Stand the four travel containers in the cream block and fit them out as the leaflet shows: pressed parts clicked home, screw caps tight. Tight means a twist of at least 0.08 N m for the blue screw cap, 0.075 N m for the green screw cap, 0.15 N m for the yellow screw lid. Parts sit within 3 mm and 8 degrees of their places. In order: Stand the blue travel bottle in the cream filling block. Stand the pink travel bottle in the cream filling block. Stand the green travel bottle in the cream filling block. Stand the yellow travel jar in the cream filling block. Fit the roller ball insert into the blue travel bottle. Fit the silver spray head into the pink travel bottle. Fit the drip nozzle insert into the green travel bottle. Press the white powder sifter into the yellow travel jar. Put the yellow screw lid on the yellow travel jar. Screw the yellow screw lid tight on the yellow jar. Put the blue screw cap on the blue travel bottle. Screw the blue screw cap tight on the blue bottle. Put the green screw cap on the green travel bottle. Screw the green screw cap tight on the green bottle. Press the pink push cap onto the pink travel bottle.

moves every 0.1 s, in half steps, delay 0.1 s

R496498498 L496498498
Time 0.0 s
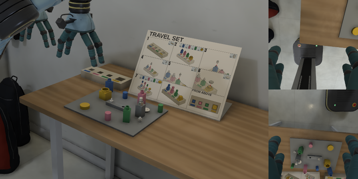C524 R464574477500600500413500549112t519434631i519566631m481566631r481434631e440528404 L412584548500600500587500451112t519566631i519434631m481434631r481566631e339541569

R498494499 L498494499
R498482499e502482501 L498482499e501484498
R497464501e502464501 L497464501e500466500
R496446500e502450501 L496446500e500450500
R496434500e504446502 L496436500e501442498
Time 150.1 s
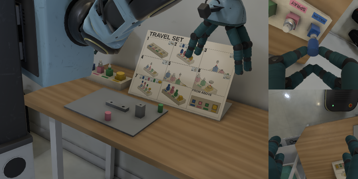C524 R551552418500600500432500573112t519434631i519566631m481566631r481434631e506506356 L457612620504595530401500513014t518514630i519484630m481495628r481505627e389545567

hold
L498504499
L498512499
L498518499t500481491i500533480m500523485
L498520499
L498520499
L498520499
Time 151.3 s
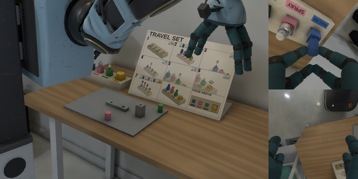C524 R551552418500600500432500573112t519434631i519566631m481566631r481434631e506506356 L457619620504595530401500513014t518515630i519484630m481495628r481505627e391547567

L504502497500542500500
L507502495500576500500
L510502494500606500500t500480491i500534479m500524484e481490497
L509502491500626500500
L508502488501634498500
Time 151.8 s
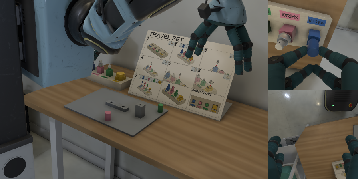C524 R551552418500600500432500573112t519434631i519566631m481566631r481434631e506506356 L459620619517596524418500558014t518515630i519484630m481495628r481505627e388546566

L505500487501636498500
L504500484501636498500
L501502485500636500500
L499502484500636500500
L495502484498636499500
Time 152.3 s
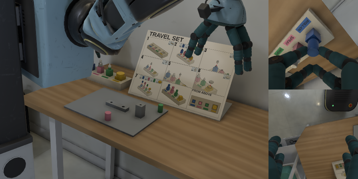C524 R551552418500600500432500573112t519434631i519566631m481566631r481434631e506506356 L461620616529596502495500600014t518515630i519484630m481495628r481505627e389548567

L492500485498636499500
L489500486498636499500
L488500489501636498500
L485502490501636498500
L483502494500636500500
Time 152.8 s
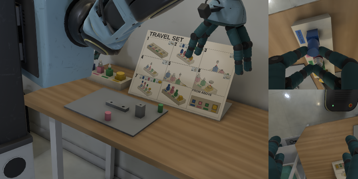C524 R551552418500600500432500573112t519434631i519566631m481566631r481434631e506506356 L459620613517596476582500557014t518515630i519484630m481495628r481505627e402551569

L484500496499636502500
L484500501499636502500
L485500503500636500500
L486500506500636500500
L487500509502636501500
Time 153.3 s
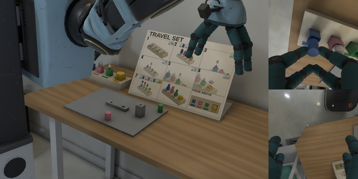C524 R551552418500600500432500573112t519434631i519566631m481566631r481434631e506506356 L455620612486596474587499451014t518515630i519484630m481495628r481505627e415551569

L487500512502636501500e493484505
L491500513500636500500i500533480m500523485
L495500513499636502500
L498500513499636502500
L501500512500630500500
